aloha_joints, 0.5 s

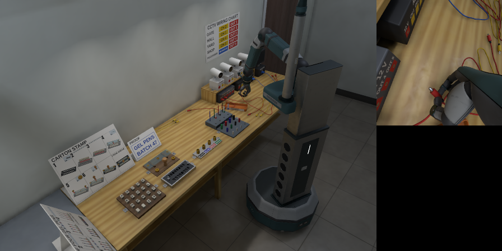R joints -6 63 98 16 100, 558 86 46, 9 61 -79, -2 -79 -61, 0, tips 18 36 105, 18 57 108, 7 45 62. Torso joints 778. Base. Camera -1148 1184 1243, 76 -27 -59, -38 -92 -6
[-0.110, 1.098, 1.713, 0.272, 1.746, 0.00, 0.018, 0.036, 0.105, 0.018, 0.057, 0.108, 0.007, 0.045, 0.062, 0.778, 0.000, 0.000, 0.000]

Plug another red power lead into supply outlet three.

[-0.200, 1.212, 1.545, 0.200, 1.540, 0.00, 0.019, 0.049, 0.099, 0.022, 0.042, 0.098, 0.007, 0.045, 0.062, 0.778, 0.000, 0.000, 0.000]
